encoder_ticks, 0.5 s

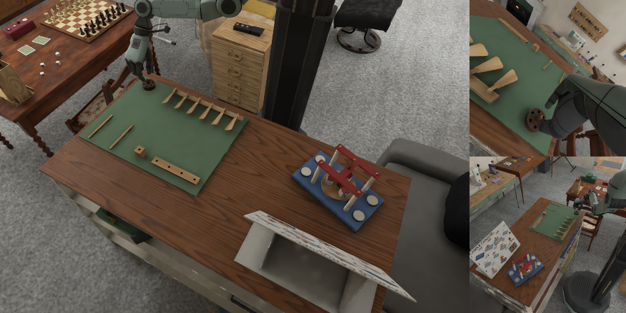R joints 71 36 52 36 -77 -75, 402 -554 959, 0 0 -100, 100 -1 0, 16, tips 20 31 148, 20 80 150, 8 53 89, -13 48 80. Torso joints 835. Base. Camera 1226 194 1851, -53 -20 -82, -38 92 2
2854,2454,2638,2454,1177,1189,16,20,31,148,20,80,150,8,53,89,-13,48,80,835,0,0,2048

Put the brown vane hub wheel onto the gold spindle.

2854,2460,2597,2458,1206,1168,16,20,31,148,20,81,150,8,53,89,-14,48,80,835,0,0,2048
